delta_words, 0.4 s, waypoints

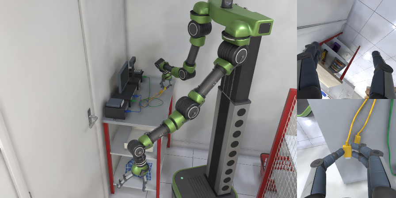R 150 1197 2133, -7 100 7, -95 -9 29, 14, tips 0 -13 143, 12 18 146, -12 17 146. L -91 1165 994, -40 88 -27, 88 45 18, 126, tips 0 75 145, 12 -74 147, -12 -74 147. Base. Camera 2116, 0 53 85, 100 0 0

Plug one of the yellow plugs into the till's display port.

R left 60 up 31 near 21 tipnear 1 ccw 31 tipright 4 close 13t500535477i500464480m500465480 L left 1 tipaway 0 B500500500
